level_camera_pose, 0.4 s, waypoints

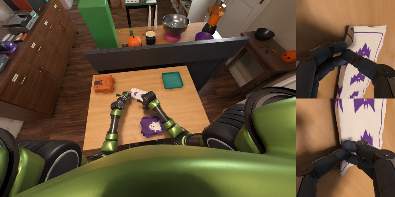R -8 829 360, 4 85 52, 35 -50 79, 0, tips 0 -4 140, 12 4 144, -12 5 144. L -168 830 421, 14 89 44, 29 -46 84, 0, tips 0 3 141, 12 -7 144, -12 -4 144. Base. Camera 862, 0 90 44, 100 0 0
R498707340504585552535450579000t500500500i500500500m500500500 L458707355514589544529454584000t500500500i500500500m500500500 B500500500

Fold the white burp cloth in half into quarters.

R498709338504586551535451580000t500515492i500487493m500486493 L457709354514589543530455584000t500485492i500515493m500512494
